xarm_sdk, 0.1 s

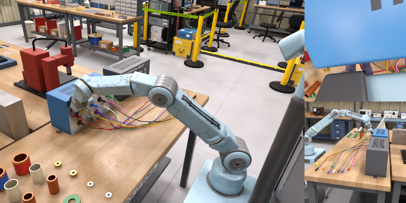R 759 200 997, 48 0 -88, -2 -100 -1, 11. Camera 37 811 1596, 40 -77 -50, -87 -49 6
arm.set_servo_cartesian([759.4, 199.8, 996.9, -179.5, -28.6, -1.1])
arm.set_gripper_position(136)

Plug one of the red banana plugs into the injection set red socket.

arm.set_servo_cartesian([758.4, 200.1, 994.9, -179.6, -28.6, -1.0])
arm.set_gripper_position(0)
